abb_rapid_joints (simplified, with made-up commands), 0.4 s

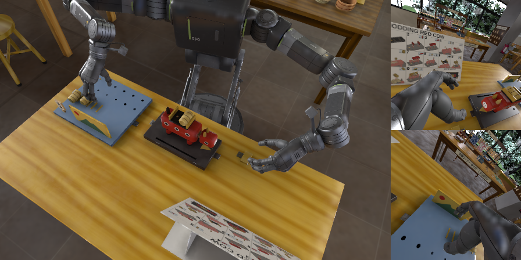R joints 122 74 -102 128 68 -80 69, 457 -309 116, -1 1 -100, 97 -24 -1, 73, tips 15 2 125, 24 91 126, 7 91 125, -10 40 66, -21 39 60. L joints 84 66 -64 77 130 -63 7, 566 303 155, -18 -77 -61, -98 22 1, 58, tips 15 -10 124, 24 -83 125, 6 -83 125, -10 -40 66, -22 -39 60. Torso joints 189. Base. Camera 1017 228 900, -53 -15 -83, -29 96 1
T_ROB_R: MoveAbsJ [122.3,73.7,-102.0,127.7,67.8,-80.0,69.3], v10, fine, tool0;
T_ROB_R: g_MoveTo 73.4;
T_ROB_R: Set_thumb [15.3,2.5,124.5];
T_ROB_R: Set_index [23.7,91.0,125.6];
T_ROB_R: Set_middle [6.7,90.9,125.3];
T_ROB_R: Set_ring [-9.8,40.1,65.8];
T_ROB_R: Set_little [-21.0,38.8,59.6];
T_ROB_L: MoveAbsJ [83.7,65.6,-64.2,77.0,130.2,-62.6,7.3], v10, fine, tool0;
T_ROB_L: g_MoveTo 58.1;
T_ROB_L: Set_thumb [14.8,-10.1,124.4];
T_ROB_L: Set_index [23.6,-83.0,125.4];
T_ROB_L: Set_middle [6.2,-83.3,125.0];
T_ROB_L: Set_ring [-9.9,-40.0,66.0];
T_ROB_L: Set_little [-21.6,-39.5,59.6];
Set_torso [188.7];
Set_base [0.0,0.0,0.0];

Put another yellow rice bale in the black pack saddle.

T_ROB_R: MoveAbsJ [117.7,88.3,-102.3,123.6,65.3,-71.3,52.7], v300, fine, tool0;
T_ROB_R: Set_thumb [15.3,2.8,124.6];
T_ROB_R: Set_index [23.6,91.2,125.5];
T_ROB_R: Set_middle [6.6,91.0,125.3];
T_ROB_R: Set_ring [-9.9,40.3,65.3];
T_ROB_R: Set_little [-20.7,38.8,59.7];
T_ROB_L: MoveAbsJ [83.7,65.5,-64.2,76.8,130.2,-62.7,7.3], v10, fine, tool0;
T_ROB_L: Set_thumb [14.6,-10.7,124.4];
T_ROB_L: Set_index [23.6,-83.2,125.4];
T_ROB_L: Set_middle [6.2,-83.4,124.9];
T_ROB_L: Set_ring [-10.0,-40.2,65.3];
T_ROB_L: Set_little [-21.6,-38.8,59.8];
